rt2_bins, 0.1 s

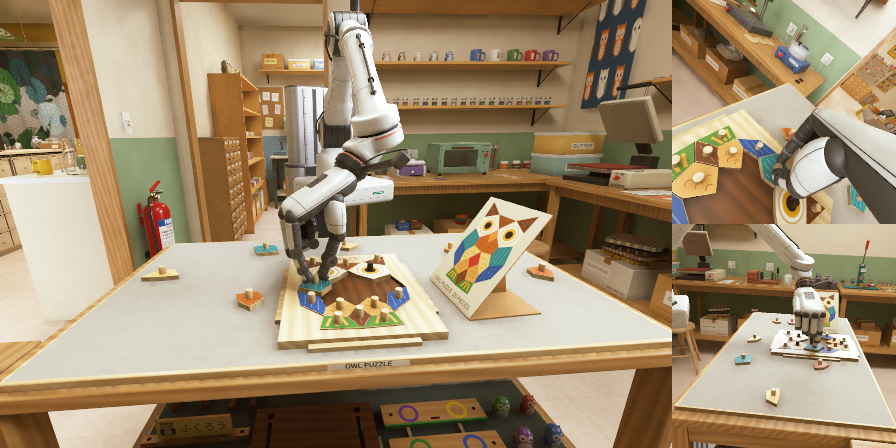R 621 -352 877, 3 -3 -100, -15 -99 3, 0, tips 22 49 176, 23 79 179, 9 63 92, -14 60 81, -31 59 74. Base. Camera 1107 -564 1119, -85 45 -27, 48 88 -1

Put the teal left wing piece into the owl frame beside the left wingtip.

0 127 127 127 128 128 128 255 128 128 128 128 128 128 128 128 128 128 128 128 128 128 128 128 128 128
